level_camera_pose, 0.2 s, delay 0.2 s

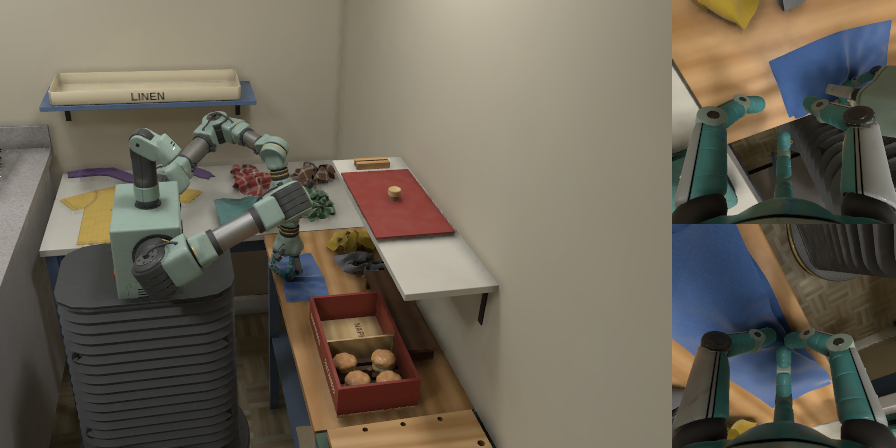R -106 1143 1722, -4 100 -1, -68 -2 73, 9, tips 0 -19 141, 8 5 138, -9 5 138. L -105 1038 1870, 22 95 -20, 43 -28 -86, 50, tips 0 33 147, 28 -17 146, -28 -17 146. Base. Camera 1156, 2 49 87, 100 -4 0
R473786681496600499432498573009t500500500i500500500m500500500 L474759717522595480543472414050t500500500i500500500m500500500 B500500500

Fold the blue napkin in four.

R473786680496600499432498573058t500481506i523514509m477514509 Li501500500
